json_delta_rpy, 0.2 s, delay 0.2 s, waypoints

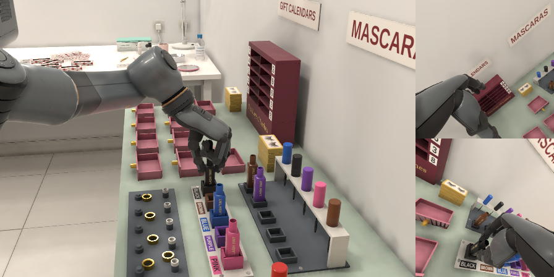R 539 -171 64, -2 -1 -100, 96 -29 -2, 6, tips 16 30 124, 25 59 125, 6 45 63, -13 42 57. L 543 113 392, 0 0 -100, -100 0 0, 96, tips 17 13 122, 29 -106 123, 6 -107 125, -18 -107 121. Base. Camera 442 -925 448, 11 91 -39, 99 -12 0

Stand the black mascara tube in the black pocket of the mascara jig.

{"right": {"position": {"x": 0.2, "y": 0.0, "z": -0.6}, "grip": 0.11, "thumb": {"thumb_x": -0.2, "thumb_y": -3.3, "thumb_z": 0.0}, "index": {"index_x": 0.1, "index_y": 3.3, "index_z": 0.2}, "middle": {"middle_x": 0.0, "middle_y": 0.0, "middle_z": -0.1}, "ring": {"ring_x": 0.2, "ring_y": -0.8, "ring_z": 0.5}}, "left": {"position": {"x": -0.2, "y": -0.9, "z": 0.7}}, "base": {"forward": -0.2, "left": 0.0, "turn_left": 0.0}}
